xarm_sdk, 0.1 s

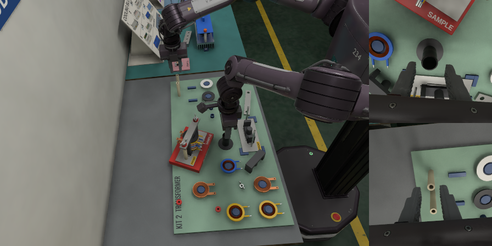R 653 -297 906, 0 0 -100, -100 -1 0, 27. L 479 33 883, 0 0 -100, 1 -100 0, 42. Base. Camera 587 587 1659, 4 -61 -79, -100 4 -9
right.set_servo_cartesian([653.3, -296.6, 905.6, 179.9, -0.1, -89.6])
right.set_gripper_position(206)
left.set_servo_cartesian([479.4, 32.6, 883.1, -179.9, 0.0, 0.7])
left.set_gripper_position(327)
base.move(0.0, 0.0, 0.0)

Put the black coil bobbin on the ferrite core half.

right.set_servo_cartesian([652.9, -296.0, 905.0, 180.0, -0.1, -89.6])
left.set_servo_cartesian([479.7, 33.5, 883.2, -179.9, 0.0, 0.7])
